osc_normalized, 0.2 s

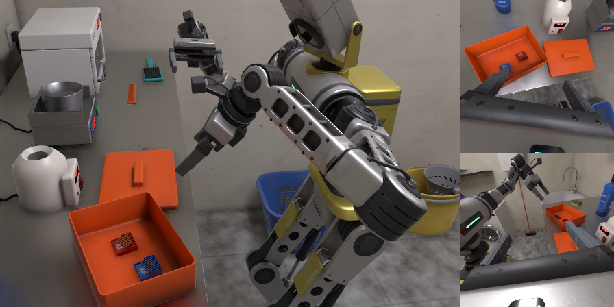R 342 -132 252, -1 98 -19, 100 2 8, 110. L 389 246 221, 58 -26 -77, -37 -93 3, 110. Camera 447 1047 691, -14 -85 -51, -99 15 2

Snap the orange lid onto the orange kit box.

[0.000, 0.000, 0.000, 0.000, 0.000, 0.000, -1.00, 0.148, -0.207, -0.116, 0.067, 0.061, 0.101, -1.00]
